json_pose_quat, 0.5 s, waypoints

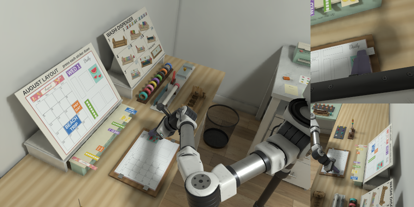R 719 -188 33, 61 -20 -77, -30 -95 0, 0. Camera 645 632 908, 6 -76 -65, -99 -14 7
{"arm": {"position": [0.719, -0.188, 0.033], "rotation": [0.054, 0.930, -0.144, 0.334], "gripper": 0.000}}

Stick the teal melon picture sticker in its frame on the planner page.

{"arm": {"position": [0.719, -0.185, 0.037], "rotation": [0.054, 0.929, -0.144, 0.335]}}
